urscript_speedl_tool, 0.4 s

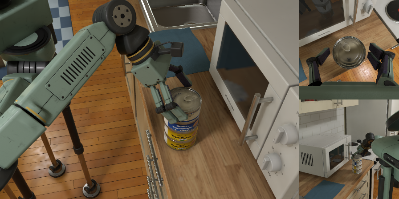R 77 516 498, 60 78 -16, -26 0 -96, 104. Camera 664, 0 72 70, 100 0 0

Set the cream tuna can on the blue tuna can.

speedl(in_tool([0.010, 0.000, -0.150, 0.00, 0.00, 0.00]), a=5)
rq_move(0)
